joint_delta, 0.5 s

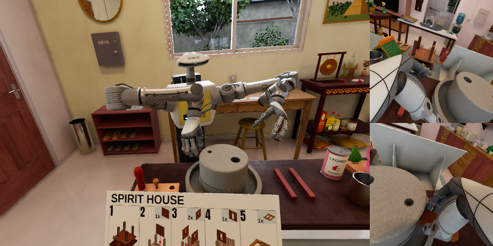R joints 100 52 -75 112 -110 100 -53, 579 -96 155, 19 18 -97, 72 -70 2, 27, tips 15 26 134, 25 69 135, 6 69 135, -11 69 131. L joints 63 92 -58 138 55 -34 115, 580 198 214, 15 -76 -63, -98 -19 0, 104, tips 9 11 133, 25 -111 135, 6 -112 135, -11 -113 131. Torso joints 638. Base. Camera 1190 -239 570, -90 14 -41, 18 98 -7

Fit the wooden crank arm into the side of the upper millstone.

R457592519510480337275485t502531489i498482494m500493497r500496499 L500501501501500500501500t500500500i499498499m499500500r500500500 B500500500
